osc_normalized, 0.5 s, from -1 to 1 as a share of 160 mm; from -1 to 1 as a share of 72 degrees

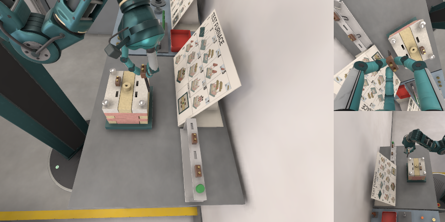R 389 216 286, 4 3 -100, -91 42 -3, 16, tips 0 -14 151, 18 10 153, -12 7 151. Base. Camera 608 -37 605, -26 47 -85, 83 56 5

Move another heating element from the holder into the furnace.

[-0.258, -0.009, -0.286, -0.021, 0.032, 0.001, 0.99, 0.000, 0.000, 0.000, 0.000, 0.000, 0.000, 0.000, 0.000, 0.000, 0.000, 0.000, 0.000]
